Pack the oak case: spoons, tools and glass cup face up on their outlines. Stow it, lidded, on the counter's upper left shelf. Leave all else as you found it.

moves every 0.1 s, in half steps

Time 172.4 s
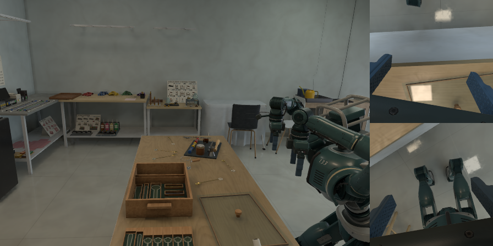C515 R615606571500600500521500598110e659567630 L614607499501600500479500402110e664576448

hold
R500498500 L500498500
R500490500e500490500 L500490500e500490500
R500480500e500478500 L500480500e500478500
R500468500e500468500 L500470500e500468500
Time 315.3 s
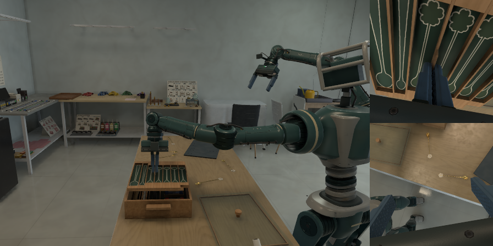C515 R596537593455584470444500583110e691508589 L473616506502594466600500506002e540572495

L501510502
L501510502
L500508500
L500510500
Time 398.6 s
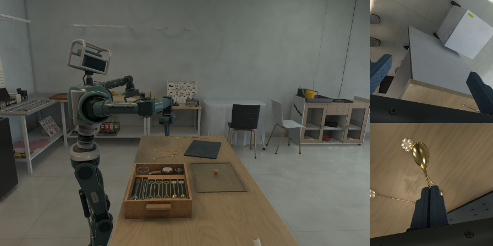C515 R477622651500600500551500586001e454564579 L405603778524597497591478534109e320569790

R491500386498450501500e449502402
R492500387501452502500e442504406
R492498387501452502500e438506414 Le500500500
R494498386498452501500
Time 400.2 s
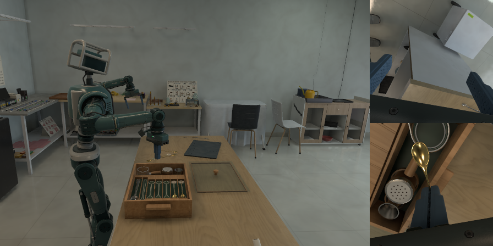C515 R471621555500600500424500565001e399574533 L405603778524597497591478534109e320570790

R494500386498450501500
R494500386500452500500
R493498385500450500500e490506499
R494498386500450500500
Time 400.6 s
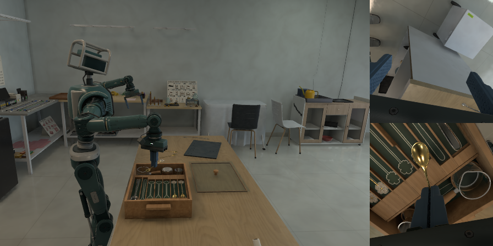C515 R469621530500600501406500534001e395574532 L405602778524597497591478534109e320569790

R494498389498452501500
R494500396497456499500
R495498410497460499500
R498498432498470501500
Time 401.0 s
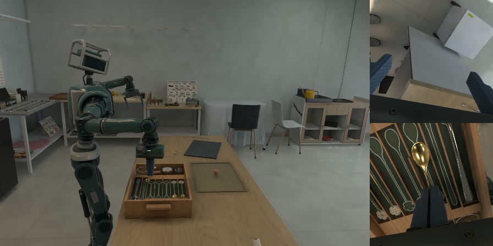C515 R468621509500600500400500503001e397573532 L405603778524597498591478534109e320569790

R500498460500480500500
R502500482
hold
R500500500
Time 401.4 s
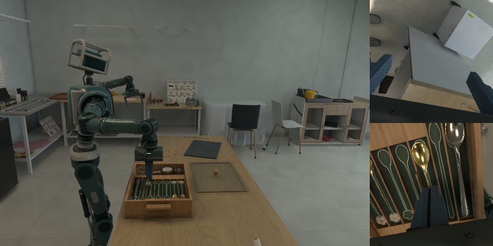C515 R468621503500600500400500494001e399573533 L405602778524597498591478534109e320569790

hold
R500502500
R503510501
R507520500500498500500
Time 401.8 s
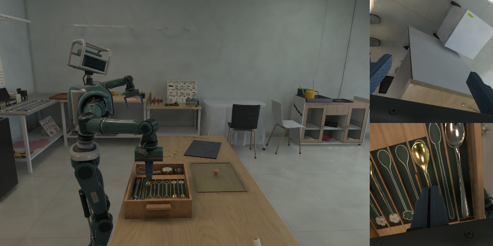C515 R468621503500600500400500494001e399573533 L405602778524597498591478534109e320569790

R507536500
R506550501
R501544502
R500530500
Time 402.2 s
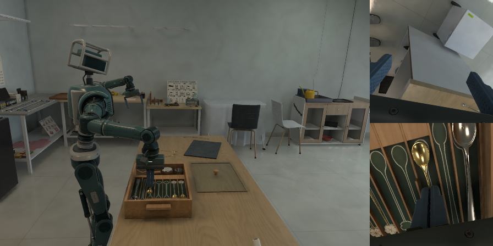C515 R469630503500600500400500494001e400573533 L405602778524597498591478534109e320569790

R500514500
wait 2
R500500500
hold
R500506500
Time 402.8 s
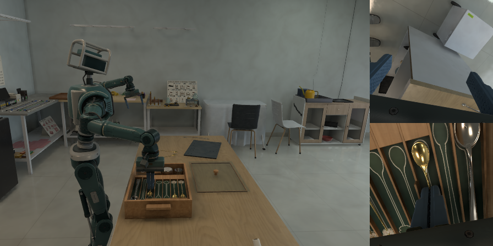C515 R469632503500600500400500494001e400573533 L405602778524597498591478534109e320569790

R500510500e501506502
R500512500e503510501
R501512502500500500510e500502500
R500508500500500500508
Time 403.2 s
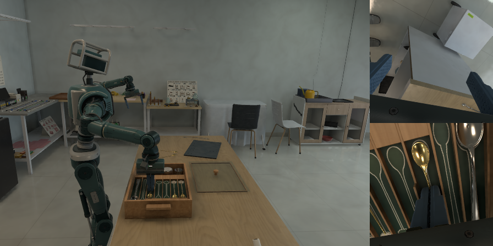C515 R469634503500600500400500494005e400574533 L405602778524597498591478534109e320569790

hold
hold
R500498500
R500488500
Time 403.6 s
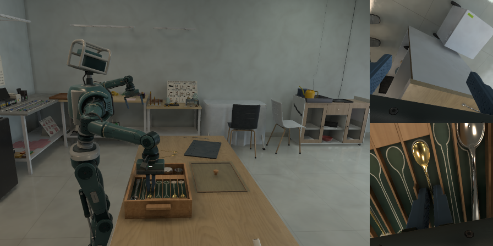C515 R469634503500600500400500493008e400573533 L405602778524597498591478534109e320569790

R501472502500502500500
R507448507500508500500
R517432518502518499500
R534436540504540499500
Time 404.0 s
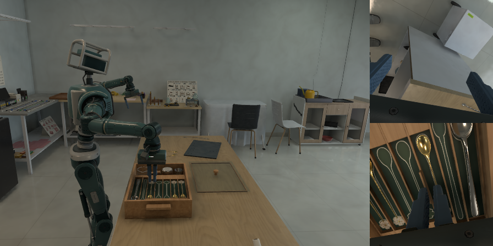C515 R471623506501600501400501503008e401573533 L405602778524597498591478534109e320569790

R549454559506562498540
R559478571508574497540
R560494573508578497540
R559500571507578496534
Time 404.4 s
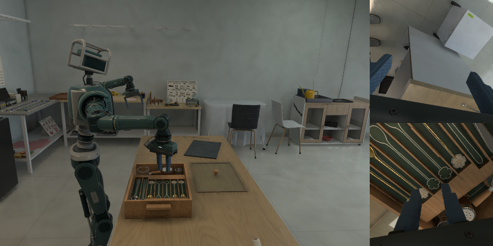C515 R483618521504600506415500553034e408571535 L405602778524597498591478534109e320569790

R562500572506578494500
R562502572507578493500
R564502571506578491500
R561500567503578491500
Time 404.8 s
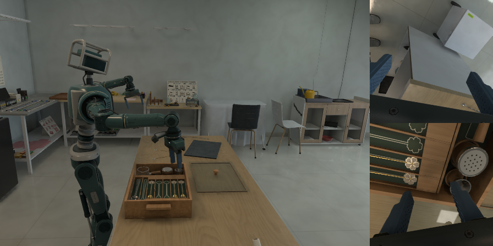C515 R496619535512599505457500590055e414570538 L405602778524597498591478534109e320569790

R561500570503580491500
R560500568502578492500
R560500566501578490500e547488527 Le501500502
R560500566499578491500
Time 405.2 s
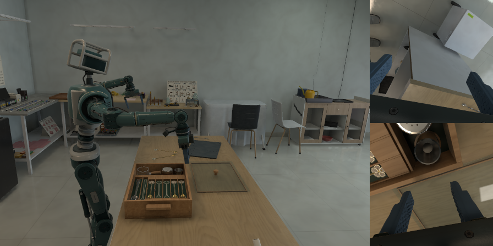C515 R509619549519598497512500599055e423569543 L405602778524597498591478534109e320569790

R560498566498578489500
R559500567496578491500
R558500562496576491500
R551500555496568493500
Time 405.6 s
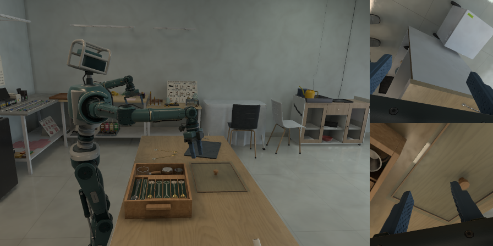C515 R521618563519597484562500578055e436567553 L405602778524597498591478534109e320569790

R540500546497556495500
R528500532497540495500
R518500519498526497500
R507500507
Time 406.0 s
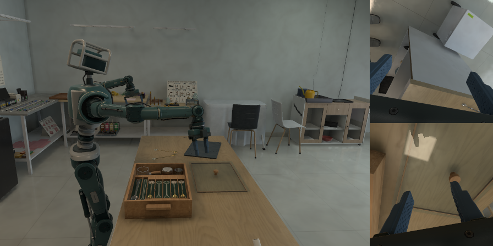C515 R527618569516596478581500559055e444567563 L405602778524597498591478534109e320569790

R502498503
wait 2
R500500500500500500500
hold
B500500503
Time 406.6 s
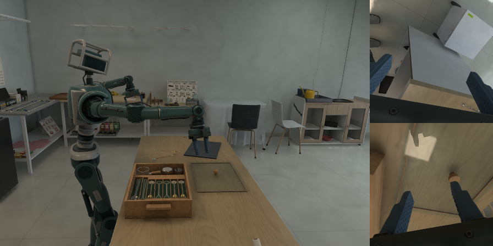C515 R527618569516596478581500559055e445566563 L405602778524597498591478534109e320569790

B500500511
B500500522
B501501535
B501501546
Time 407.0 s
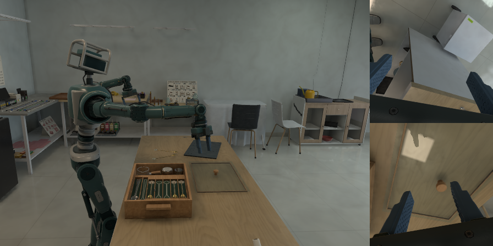C515 R532618580518596479577500564055e450567569 L398602781524597499589478539109e312569789

B501501556
B501501564
B501501570
B501501575
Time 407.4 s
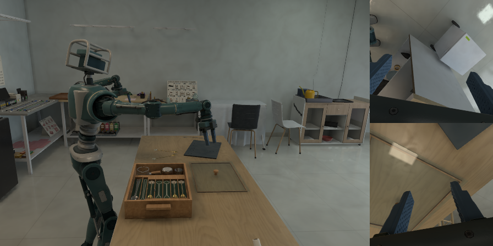C515 R543618615521596482564500577055e465567589 L375602788524597503581478555109e290569780

B501501579
B501501581
B501501579
B501501577
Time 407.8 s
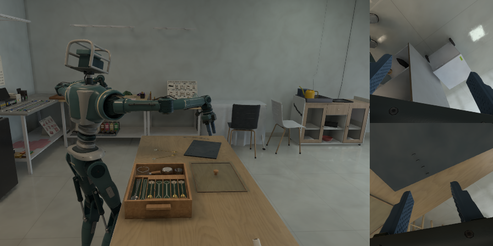C515 R548618661525596487545500589055e478567618 L345602791523597509566478572109e263569763

B501501573
B501501567
B501500558
B500500548
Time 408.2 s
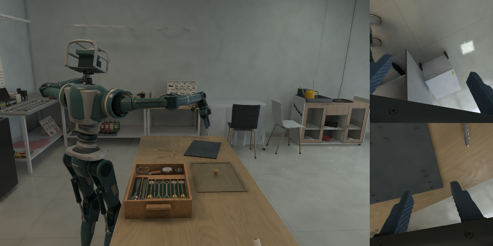C515 R544618700527596492526500596055e484566645 L319603788521597513550478584109e245569744

B500500538
B500501527
B501501514
hold
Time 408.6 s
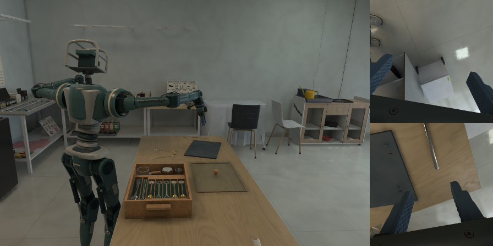C515 R539618717527596495518500598055e485566656 L308603785519597515543478588109e238569735

hold
hold
hold
hold
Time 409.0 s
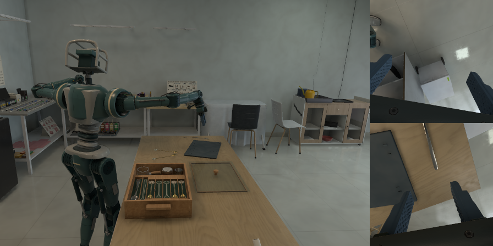C515 R540618716527596495518500598055e485566656 L308602785519597515543478588109e238569736

hold
hold
R494510502501500504467
R484522506501500509500
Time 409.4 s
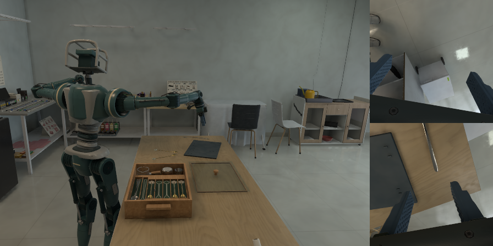C515 R539620717525597495518500598051e485567656 L308602785519597515543478588109e238569736

R469540511502498513500
R456556513503498519500
R448568515504498524500
R448570515505498526500
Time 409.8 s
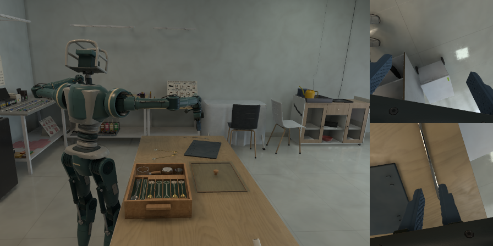C515 R530631720511599498517501599022e485571657 L308602785519597515543478588109e238569736

R452568515506496523500
R462564511503498519500
R477552506
R492536503501500504500
